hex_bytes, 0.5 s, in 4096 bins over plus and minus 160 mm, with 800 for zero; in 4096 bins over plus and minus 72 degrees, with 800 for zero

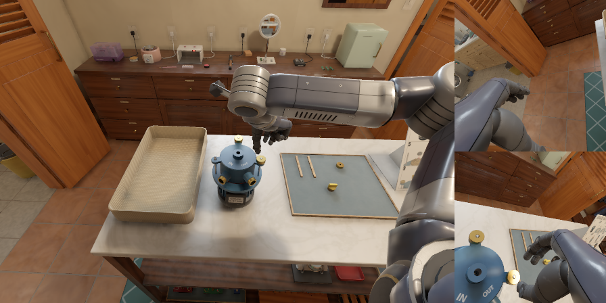R 101 383 416, 1 100 0, 64 0 77, 35, tips 15 21 124, 24 72 125, 7 72 125, -10 40 66, -22 39 59. L -492 333 181, 0 100 0, 53 0 -85, 96, tips 15 12 123, 21 -106 124, 4 -106 125, -13 -107 122, -28 -104 102. Base. Head -12 45. Camera 640, 1 70 71, 100 -1 0

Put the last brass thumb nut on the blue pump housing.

594C22A0F7FE8057249748047E68008008198008008198008008008008008008008088057FC800800800000800800800800800800800800800800800800800800800800800800800800
